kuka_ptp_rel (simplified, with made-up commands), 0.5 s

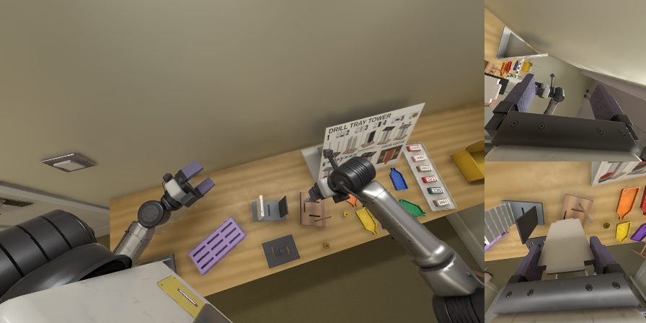R joints 62 31 -81 101 -115 88 17, 487 -112 249, 0 0 -100, 78 -63 0, 77. L joints -44 1 9 139 90 -21 25, 293 235 317, 96 -26 4, 3 27 96, 94. Torso joints 683. Base. Camera 208 33 867, 32 22 -92, 56 -83 0

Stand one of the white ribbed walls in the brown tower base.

R: PTP_REL {A1 -5.62, A2 -0.79, A3 1.25, A4 -11.82, A5 -3.64, A6 -6.89, A7 9.11}
R: GRIP(66.7)
